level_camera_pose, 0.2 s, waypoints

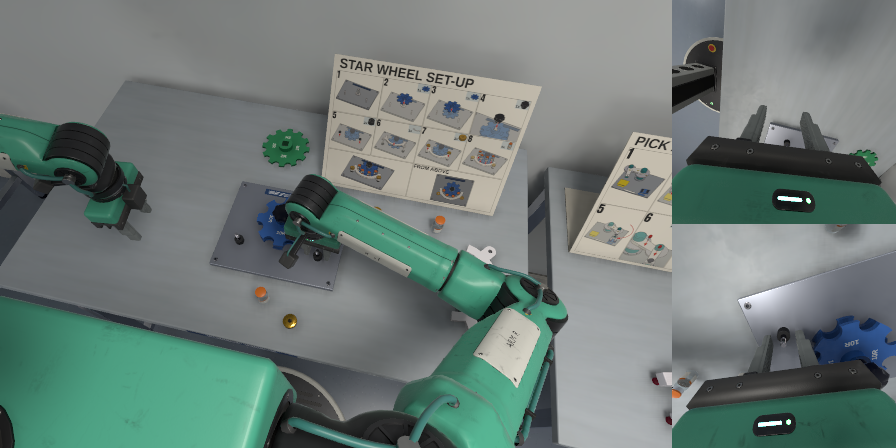R -35 785 355, 1 100 0, -95 1 31, 34. L -378 678 370, 0 100 1, 10 0 100, 51. Base. Camera 825, 1 88 47, 100 -1 0
R491696339501600500405501531034 L406670343500600501510500600051 B500500500

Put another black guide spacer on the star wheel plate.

R493684339501600501405501531034 L405670343500600501510499599051
